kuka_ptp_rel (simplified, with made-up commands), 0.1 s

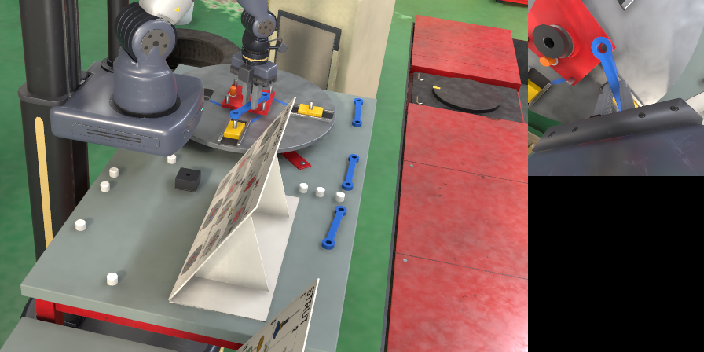R joints -40 35 122 3 23 -30, 278 189 112, -1 2 -100, 92 -39 -2, 15. Torso joints 584. Base. Camera 546 -1459 1011, -11 82 -56, 98 19 9

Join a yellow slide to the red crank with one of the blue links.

PTP_REL {A1 0.21, A2 0.30, A3 0.02, A4 0.05, A5 -0.31, A6 -0.26}
GRIP(0.4)
